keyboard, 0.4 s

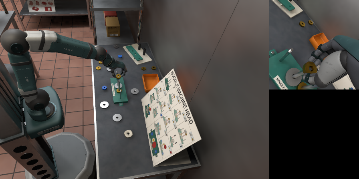R -50 766 821, 0 100 0, 89 0 46, 26, tips 15 26 124, 23 67 125, 7 68 125. Base. Camera 883, 5 73 68, 100 -7 0

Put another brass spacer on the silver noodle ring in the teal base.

> f46 x15
